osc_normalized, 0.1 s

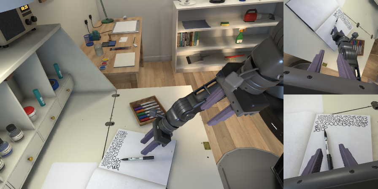R 719 104 84, 63 2 -78, 5 -100 1, 46. L 518 234 392, 35 -29 -89, 20 -90 38, 36. Camera 662 603 758, 7 -79 -61, -100 -2 -8

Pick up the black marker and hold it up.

[0.026, 0.008, -0.038, 0.000, 0.000, 0.000, 0.17, 0.000, -0.005, 0.002, -0.018, -0.014, 0.005, 0.34]
